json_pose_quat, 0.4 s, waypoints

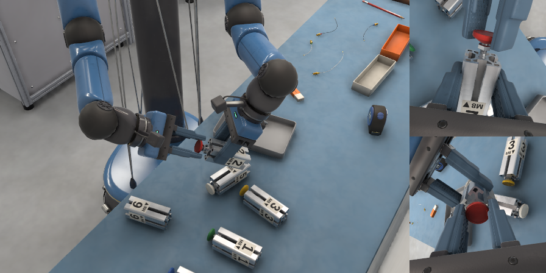R 609 40 158, -1 87 -50, 74 -33 -59, 29. L 610 91 136, 0 -50 -86, -100 0 0, 40. Camera 1245 -43 870, -68 11 -73, 16 99 0
{"right": {"position": [0.609, 0.040, 0.158], "rotation": [0.458, -0.792, -0.351, -0.200], "gripper": 0.029}, "left": {"position": [0.610, 0.091, 0.136], "rotation": [0.185, 0.684, -0.682, 0.183], "gripper": 0.040}}

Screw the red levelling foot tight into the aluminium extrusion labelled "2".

{"right": {"position": [0.609, 0.041, 0.159], "rotation": [0.489, -0.847, -0.183, -0.102], "gripper": 0.027}, "left": {"rotation": [0.184, 0.685, -0.681, 0.183], "gripper": 0.000}}
